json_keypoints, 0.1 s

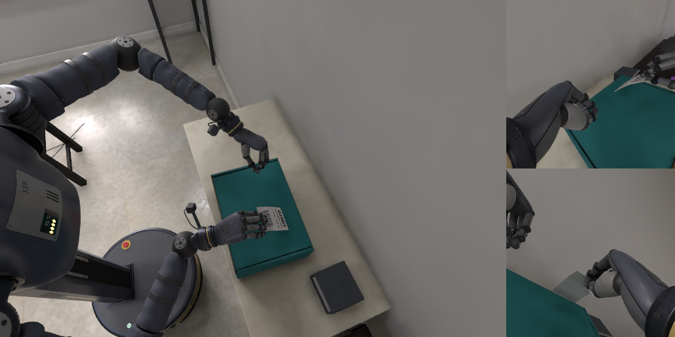R 581 -76 216, 88 0 -47, 47 0 88, 0, tips 15 43 123, 20 52 126, 5 53 125, -12 45 120, -27 49 109. L 614 97 198, -3 -53 -85, -90 39 -21, 0, tips 15 -42 123, 22 -52 125, 4 -50 125, -13 -51 122, -28 -53 109. Base. Camera 496 -300 950, 13 47 -88, 97 -26 0
{"right": {"points": [474.9, -75.7, 272.6, 576.0, -75.9, 207.2, 585.4, -75.9, 224.8], "thumb": [14.9, 43.1, 123.4], "index": [20.3, 52.2, 125.7], "middle": [4.8, 52.8, 124.8], "ring": [-11.9, 45.1, 120.2], "little": [-27.4, 49.3, 109.4]}, "left": {"points": [618.4, 161.3, 299.6, 605.4, 101.3, 196.0, 623.3, 93.5, 200.2], "thumb": [14.7, -41.9, 123.2], "index": [21.6, -51.6, 125.5], "middle": [4.2, -50.2, 124.5], "ring": [-12.8, -51.2, 121.7], "little": [-27.8, -53.3, 109.2]}, "base": [0.0, 0.0, 0.000]}

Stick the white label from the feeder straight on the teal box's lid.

{"right": {"points": [468.8, -37.0, 262.4, 570.0, -37.1, 197.0, 579.4, -37.1, 214.7], "thumb": [19.5, 72.5, 108.0], "index": [19.4, 32.1, 115.7], "middle": [4.3, 43.7, 120.7], "ring": [-11.9, 45.0, 120.1], "little": [-27.5, 49.9, 109.4]}, "left": {"points": [618.7, 159.4, 298.4, 605.6, 99.4, 194.8, 623.6, 91.6, 199.0], "thumb": [15.5, -44.0, 122.1], "index": [21.3, -49.1, 124.6], "middle": [4.2, -49.7, 124.4], "ring": [-12.8, -51.1, 121.7]}}
